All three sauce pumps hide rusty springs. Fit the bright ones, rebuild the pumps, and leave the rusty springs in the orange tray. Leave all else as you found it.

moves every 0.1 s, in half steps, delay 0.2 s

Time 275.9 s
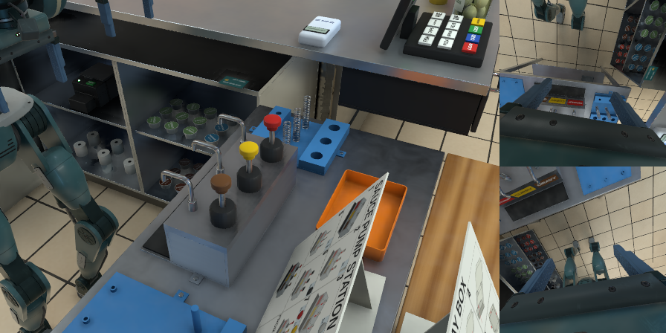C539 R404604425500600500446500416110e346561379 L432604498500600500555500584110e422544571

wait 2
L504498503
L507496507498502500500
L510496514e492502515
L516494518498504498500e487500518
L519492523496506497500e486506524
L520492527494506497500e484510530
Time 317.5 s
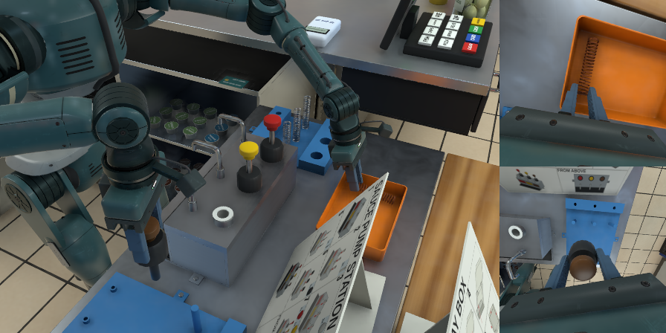C539 R462629361500600500484500401050e389573346 L561689454525596486452500412020e508606518

hold
hold
hold
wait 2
L502482500
L502466500500500500504
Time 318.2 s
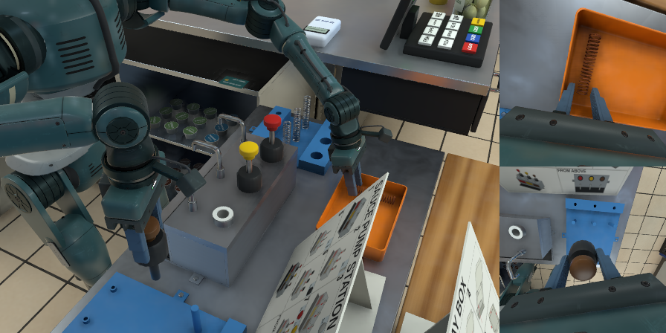C539 R462629361500600500484500401050e389573346 L561690454524596486452500412030e508607518

L498460502
L493462507502500502500
L477462523503500506500
L456462540505500509500
L439462558507498511500e500460571
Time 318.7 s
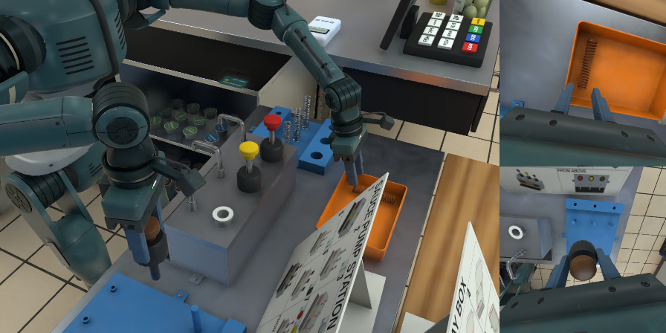C539 R462629361500600500484500401050e389573346 L558680456522597488452500412034e509601524

L430462569508498513500e495462576
L423462572508498515500e489466579
L423464572506498515500e483474580
L423466574506498515500e479476578
L423466572508498513500
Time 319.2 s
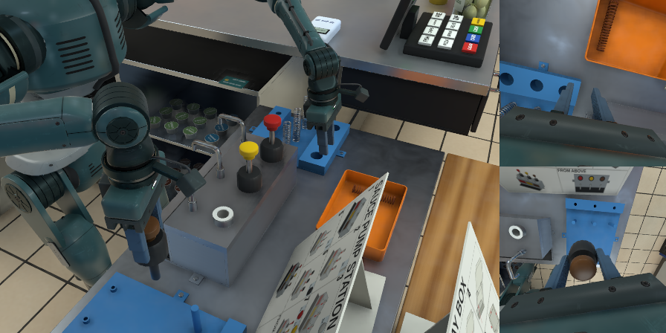C539 R462629361500600500484500401050e389573346 L541670473513599493454500411034e508593540

L430470567508498513500
L440474556506500513500
L458482541505500509500
L474490525
L488496510501500504500
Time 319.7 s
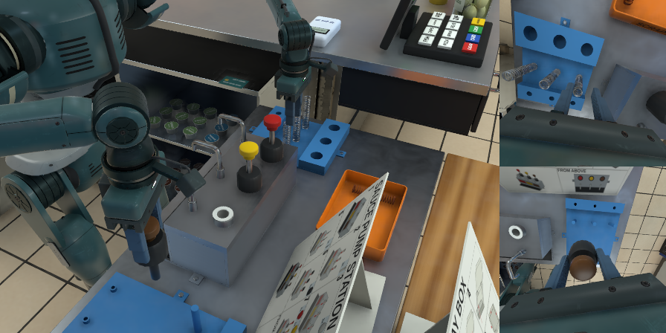C539 R462629361500600500484500401050e389573346 L523662490502600499455500411034e501588560

L495498503
hold
hold
hold
L500510500
L500522502
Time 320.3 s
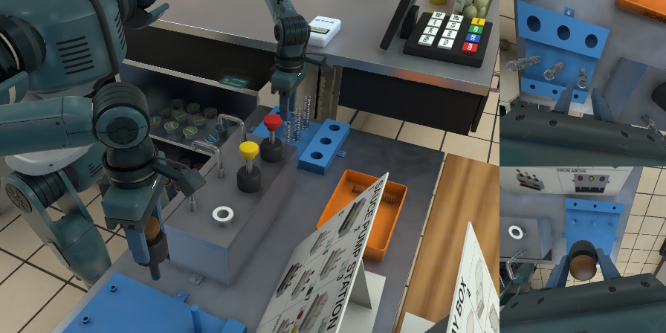C539 R462629361500600500484500401050e389573346 L520661493500600500455500411034e499588563

L500532502
L500536502
L500530502
L500520500
L498510500
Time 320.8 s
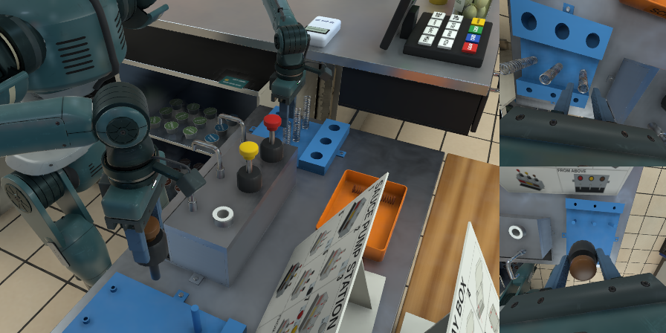C539 R462629361500600500484500401050e389573346 L520668493500600500455500411034e500591562

hold
hold
L500500500500500500497
hold
L500500500500500500497
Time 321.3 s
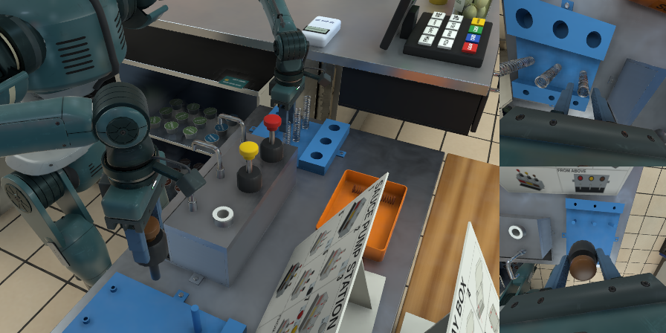C539 R462629361500600500484500401050e389573346 L520670493500600500455500411031e500591562

Le503492496
L500500500500500500497
hold
L500500500500500500497
hold
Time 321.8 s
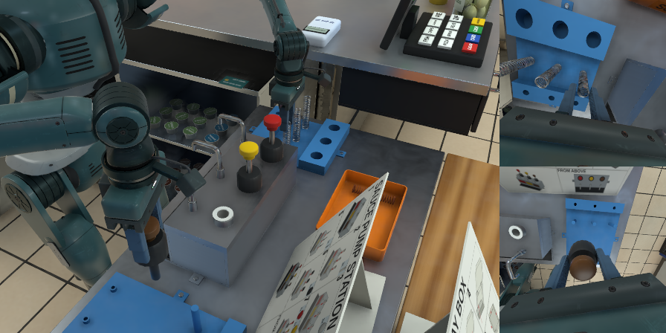C539 R462629361500600500484500401050e389573346 L520670493500600500455500411025e500590561

L500498500500500500497
hold
L500500500500500500497
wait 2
L500500500500500500497
hold
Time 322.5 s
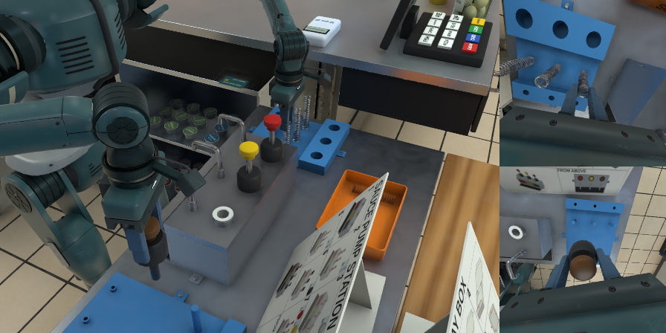C539 R462629361500600500484500401050e389573346 L520670493500600500455500411020e500590561

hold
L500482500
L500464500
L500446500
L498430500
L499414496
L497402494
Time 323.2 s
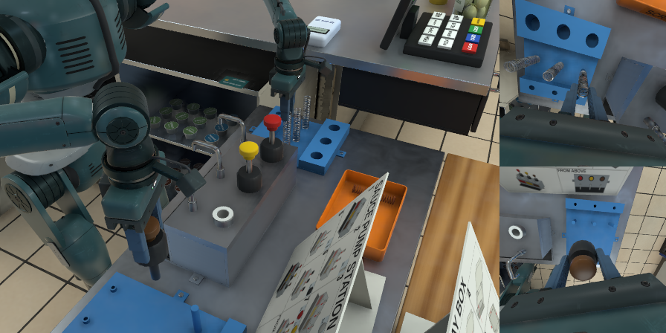C539 R462629361500600500484500401050e389573346 L520659493500600500455500411020e499587563

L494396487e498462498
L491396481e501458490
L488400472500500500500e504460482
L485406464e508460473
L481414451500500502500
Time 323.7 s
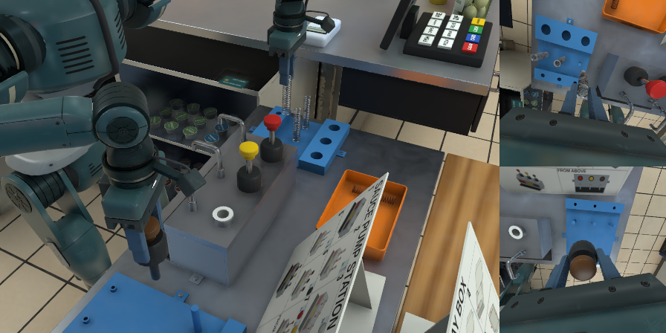C539 R462629361500600500484500401050e389573346 L518631489500600500455500411020e499577562

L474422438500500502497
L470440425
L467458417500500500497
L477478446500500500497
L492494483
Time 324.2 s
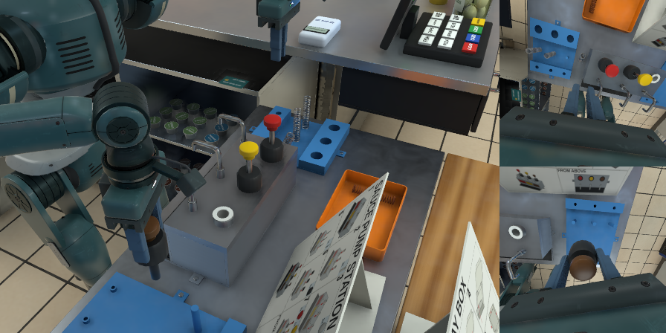C539 R462629361500600500484500401050e389573346 L512613473500600500455500411014e502568549

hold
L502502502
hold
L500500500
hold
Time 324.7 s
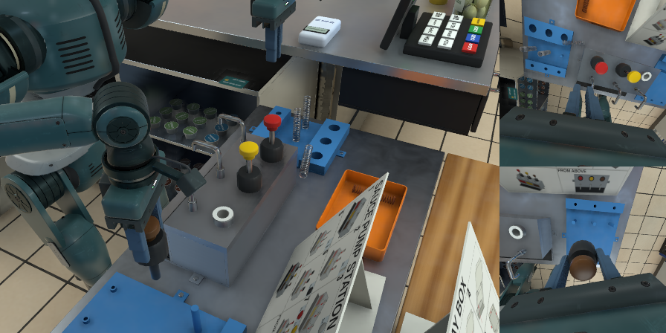C539 R462629361500600500484500401050e389573346 L510611468500600500455500411012e504566543

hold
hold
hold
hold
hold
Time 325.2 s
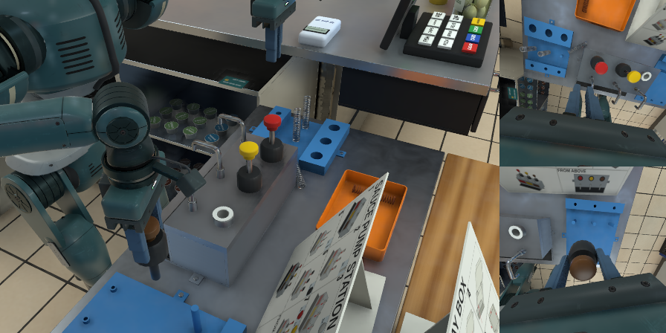C539 R462629361500600500484500401050e389573346 L510611468500600500455500411012e504566543

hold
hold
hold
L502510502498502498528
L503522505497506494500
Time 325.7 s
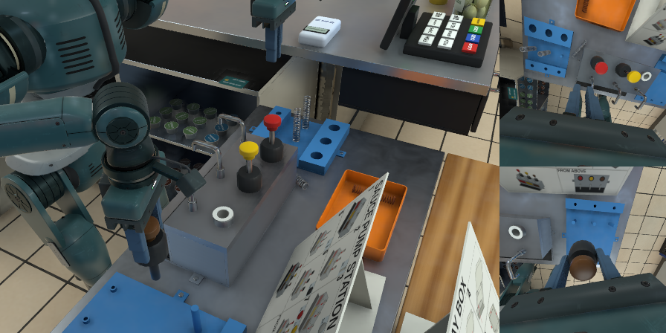C539 R462629361500600500484500401050e389573346 L510611468500600500455500411012e504566543

L509542509494510487500
L512560514490514482500
L516576518489518480500
L518584519487520478500e489538551
L518586519485520478500
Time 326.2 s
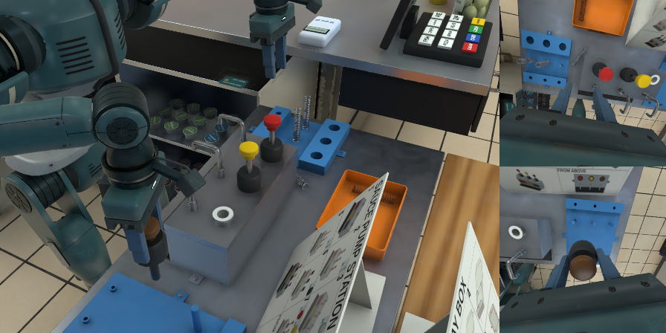C539 R462629361500600500484500401050e389573346 L513624471512599492445500416040e503573551

L517584521483520477500
L517584521483520479500
L515586520483522479500
L516586518483522479500
L516584518480520481500
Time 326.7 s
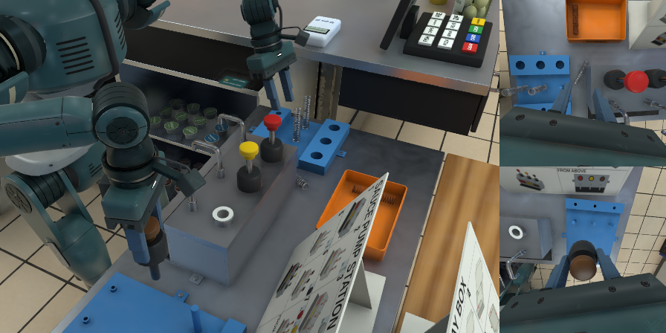C539 R462629361500600500484500401050e389573346 L517648476528592472429500429040e497586566

L512582514480520481500
L509576509482518483500
L506564503484516488500
L504552501487512490500
L502536500491508493500
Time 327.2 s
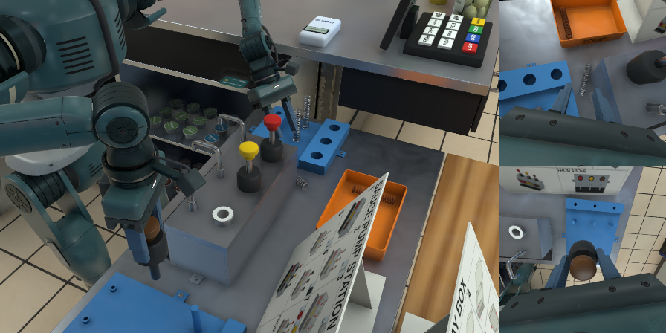C539 R462629361500600500484500401050e389573346 L519668479533582453418500442040e491595574

L500520500494506497500
L500508500
hold
hold
L500500500
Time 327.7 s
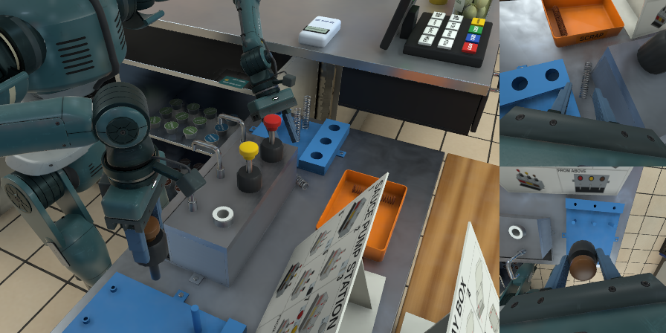C539 R462629361500600500484500401050e389573346 L519675478533577446415500448040e490598575

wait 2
L497506495496504499497
L493512489492508499500
L493522489492508499500
L495530489492506499500
L497536494494504499500
L498534498498502500497
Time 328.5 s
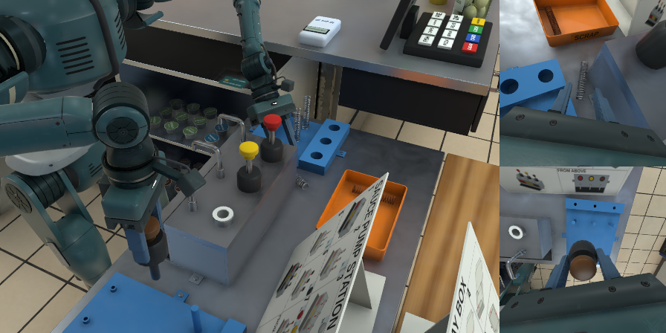C539 R462629361500600500484500401050e389573346 L518679476530573439412497453037e490601574

L500524500
L500514500500500500497
L500508500
L500502500500500500496
hold
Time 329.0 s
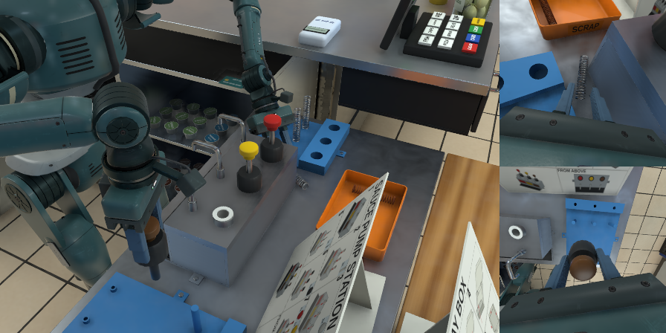C539 R462629361500600500484500401050e389573346 L517685476530573438412497453031e491605573

hold
hold
L500504500
L500508500
L500510500
L500510500500498500500
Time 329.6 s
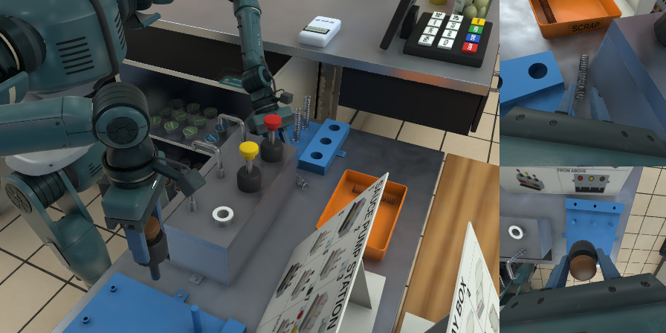C539 R462629361500600500484500401050e389573346 L517686476530573438412497453027e491605572

L498512500
L500512500
L500512500
L500510500
L500510500
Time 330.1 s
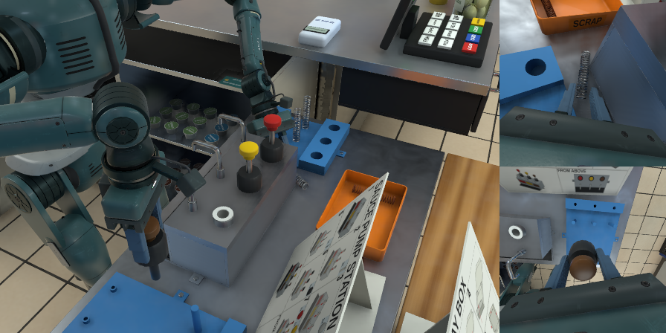C539 R462629361500600500484500401050e389573346 L517689475530573438412497453027e491607572

L500510500
L500512500
L500500500
hold
hold
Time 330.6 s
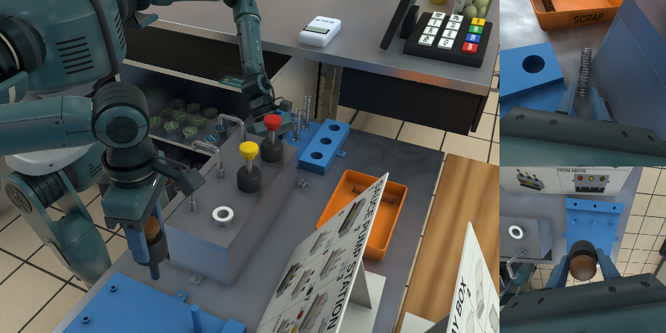C539 R462629361500600500484500401050e389573346 L517691476530573438412496453027e491608571

hold
hold
hold
L500500500500500500497
hold
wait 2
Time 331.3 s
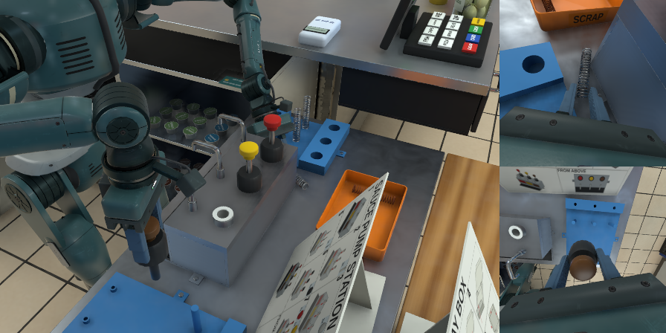C539 R462629361500600500484500401050e389573346 L517691475530573438412497453024e491608571

L500502500500500500497
L500504500
L500504500500500500497
hold
L500502500500500500497
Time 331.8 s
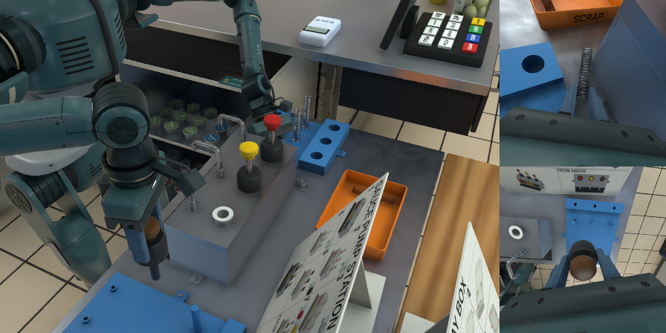C539 R462629361500600500484500401050e389573346 L517691475530573438412497453021e491608571

hold
L498502500500500500497
hold
hold
L504492503
L507480505502500500500
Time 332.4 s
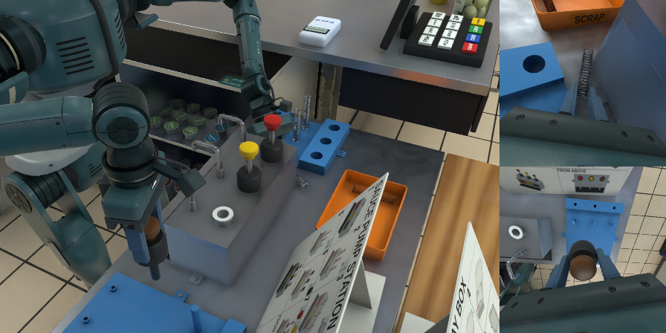C539 R462629361500600500484500401050e389573346 L518691475531572439412497452020e491609571

L509468505506496503500
L507462505511492508497
L507452507517486510500
L507444511522482515500
L504446517524480517500
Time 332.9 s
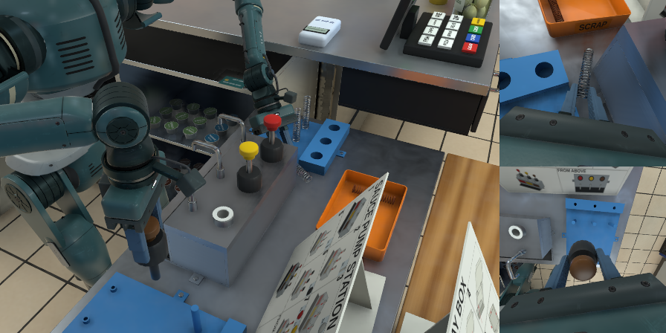C539 R462629361500600500484500401050e389573346 L520684477531577445415497448020e492603572

L499452520524480517500
L496462526522480517500
L495472534520478519500
L493478537520478519500
L490482541518478519500
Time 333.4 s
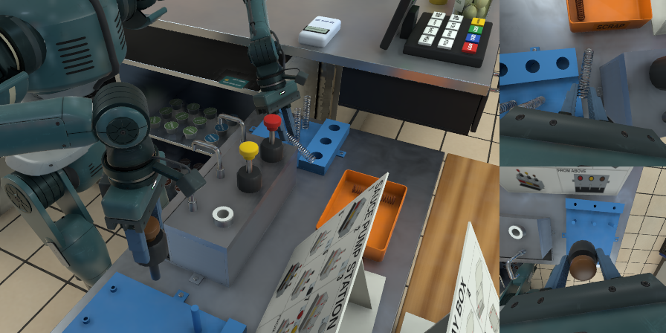C539 R462629361500600500484500401050e389573346 L520670484525593472429498430020e494593570

L490486541517478521500
L490488543517476521500
L488488541515476520500
L489492537513478522500
Re500500500 L494502529512482518500e503492496
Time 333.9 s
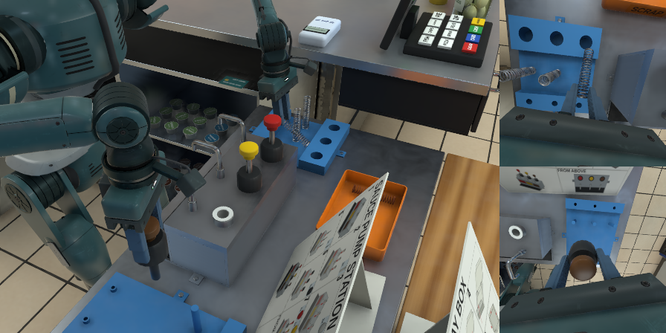C539 R462629361500600500484500401050e389573346 L518667495512599490444499417020e494591571

L497512524508488513500e505494495
L500520512505494507500
L501520504504498503500
L502514500
L500504500
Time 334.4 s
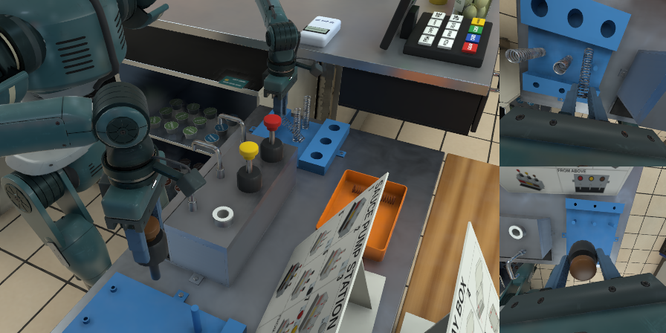C539 R462629361500600500484500401050e389573346 L517670501500600500455500411020e495590570

hold
hold
hold
L502510498
L504518499
L506520497
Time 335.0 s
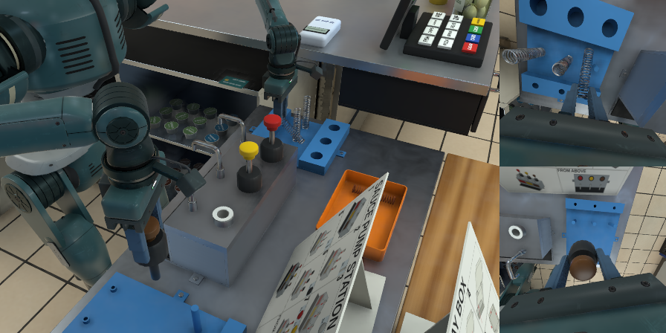C539 R462629361500600500484500401050e389573346 L517670501500600500455500411020e495590569

L506516497
L506508497
L506502497
L509496495
L509490495
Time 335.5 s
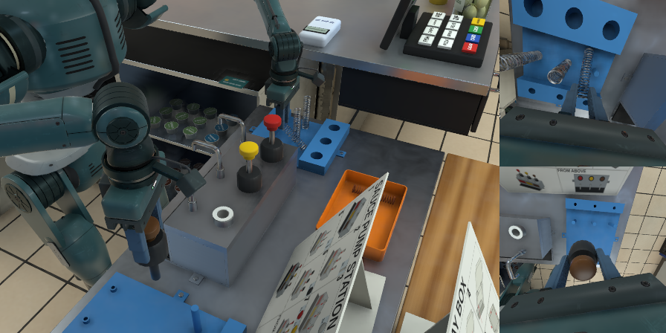C539 R462629361500600500484500401050e389573346 L518674501500600500455500411020e496592567

L515484492
L518482490
L522480489
L524480487
L526484487
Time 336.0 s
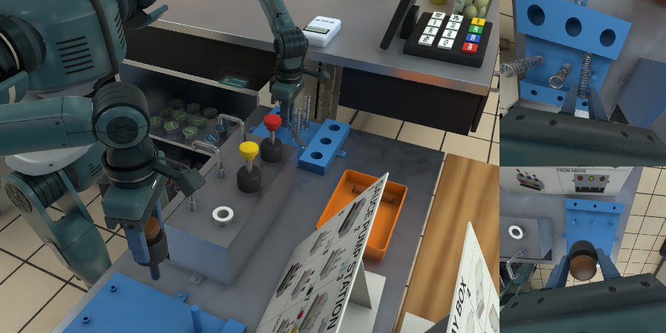C539 R462629361500600500484500401050e389573346 L521671499500600501455500411020e497591566

L526486486498500500500
L528488486
L526492487
L524496489
L520498489
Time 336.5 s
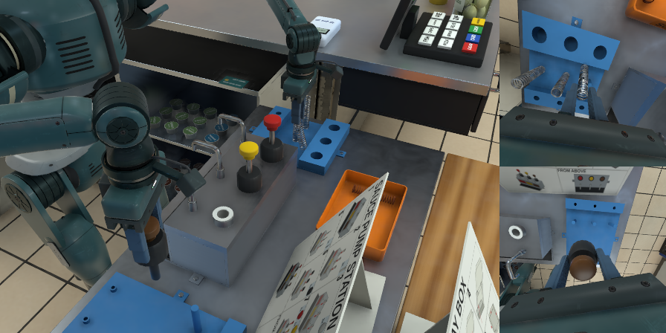C539 R462629361500600500484500401050e389573346 L529667495500600500455500411020e500590561

L513500492
L509500495
L500498502498498498500
L491494505
L487482506500500500500
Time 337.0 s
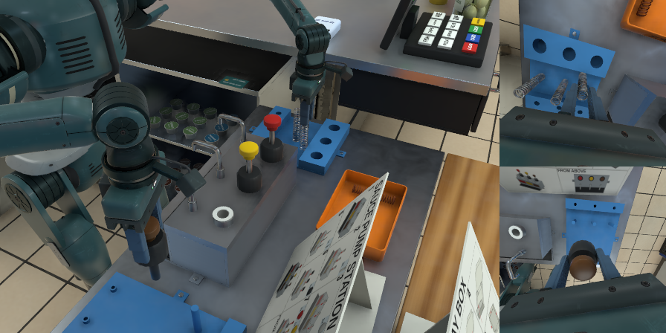C539 R462629361500600500484500401050e389573346 L533666493500600500455500411020e501590559

L487474506e492484511
L489476505
L493482505
L496490501
hold
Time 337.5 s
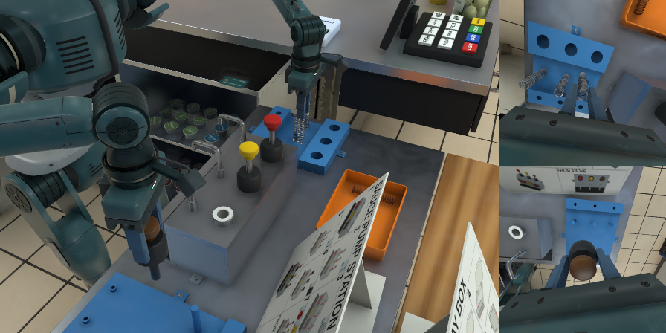C539 R462629361500600500484500401050e389573346 L530662495501600500455500410020e500588562

hold
hold
hold
L500482502
L500460500
L498432498
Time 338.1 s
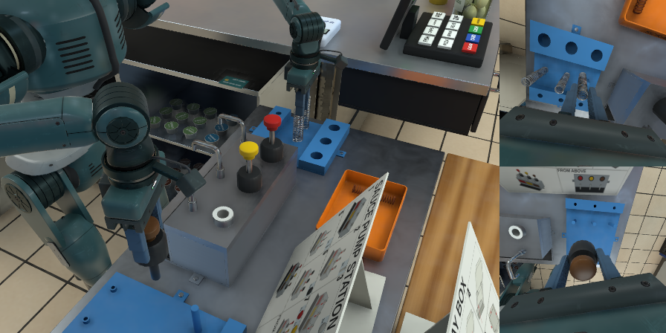C539 R462629361500600500484500401050e389573346 L530660495500600500455500410020e500587562

L495412493
L492400487e499464496
L489396478500500502500e502460488
L482400469e505462480
L478406456e511462467
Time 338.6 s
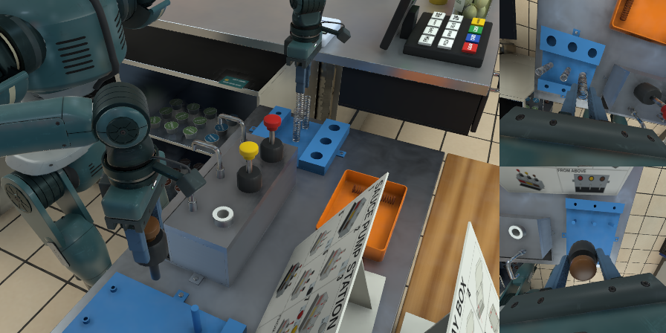C539 R462629361500600500484500401050e389573346 L529641493501600500456500410020e499581563

L472418442e515460454
L466434429500502500500e516462444
L461452418e518468432
L456468411e516472426
L453484407e513474419
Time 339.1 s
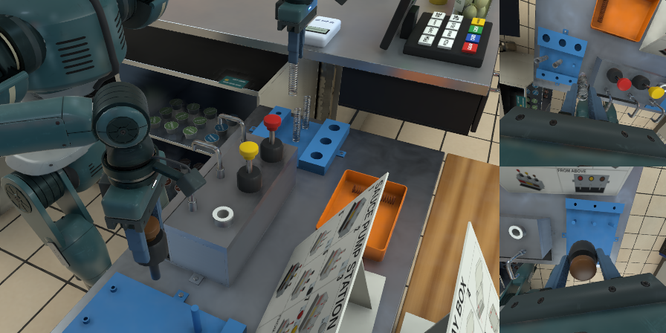C539 R462629361500600500484500401050e389573346 L522617480501600500455500411020e502570552

L453492405e510478415
L455496403e506484412
L453498403500500502500e502490411
L453498405e496492411
L453500405e489490408
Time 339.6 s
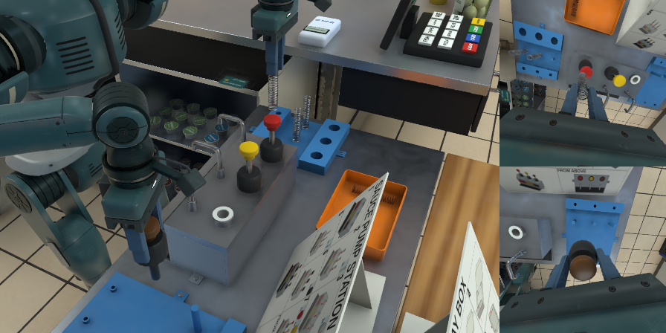C539 R462629361500600500484500401050e389573346 L509612454501600500455501411020e505563529

L453502405e483494407
L453504405e477498406
L455514407e472504409
L456526409e470514411
L459546418e471526419
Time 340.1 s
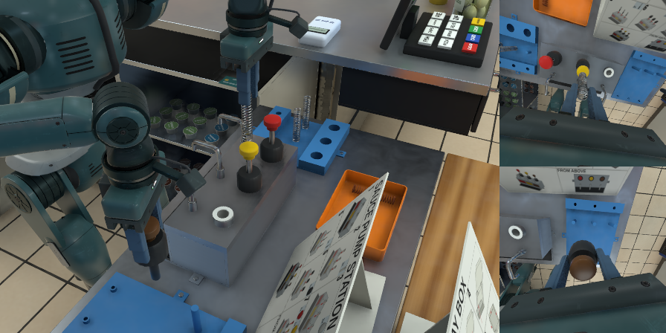C539 R462629361500600500484500401050e389573346 L496612427500600501455501411020e501562502

L468562429e475534434
L479574451e484538453
L488576472e494538471
L496558487e500530488
L501536496e503518496
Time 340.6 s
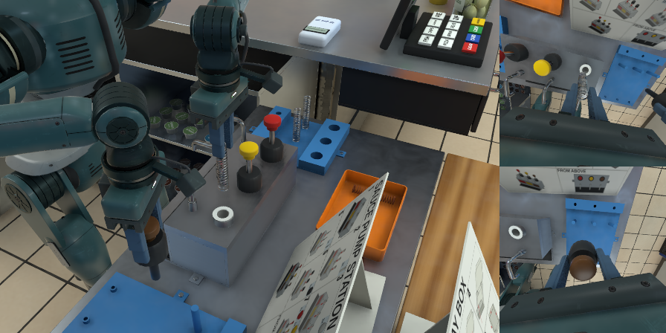C539 R462629361500600500484500401050e389573346 L486628406501600500455501411020e494571480

L500516500
L500506502
hold
hold
hold
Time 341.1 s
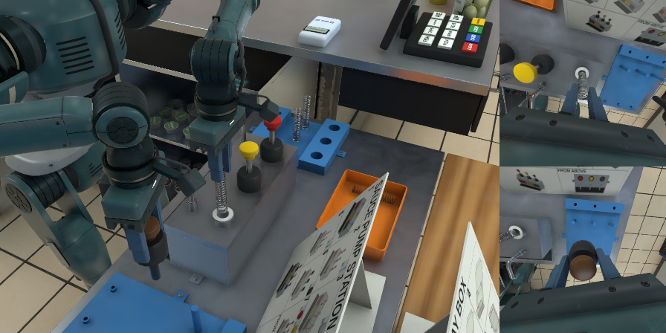C539 R462629361500600500484500401050e389573346 L485635405501600500455500411020e494573480

L502502500
L504506501
L504508501
L502508500
L500510502
L500512502
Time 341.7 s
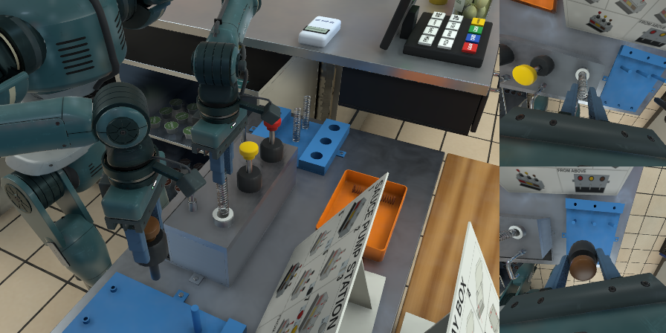C539 R462629361500600500484500401050e389573346 L486637405501600500455500411020e494574480

L500510500
L500508500
L500500500
hold
hold
hold
